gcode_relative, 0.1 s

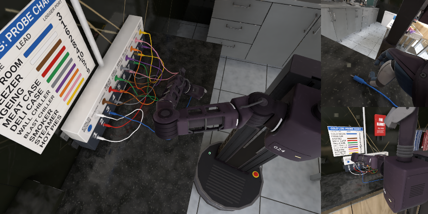R -91 -406 50, -42 -8 -91, -20 98 0, 12, tips 15 22 90, 14 57 91, 5 37 63, -9 34 56, -18 33 50. Base. Camera 498 -293 903, -43 -25 -87, -45 89 -3

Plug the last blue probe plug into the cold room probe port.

G91 G1 X-4.3 Y-7.1 Z-11.1 A-0.1 B-0.1 C-0.9 S13.0
